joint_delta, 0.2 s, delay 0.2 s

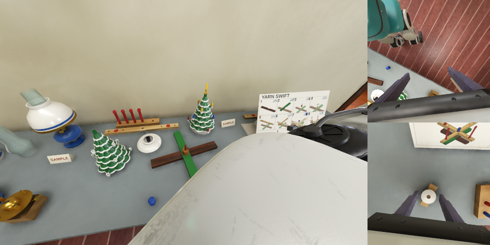R joints 48 125 -123 102 -60 22 -5, -16 -610 23, 0 0 -100, -72 -69 0, 70. L joints 3 131 16 128 134 -79 38, 300 299 361, 0 0 -100, 0 100 0, 128. Torso joints 392. Base. Head -46 43. Camera 128 -60 606, 51 -52 -68, -72 -70 0

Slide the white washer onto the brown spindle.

R505490490494502491501460 B500500500
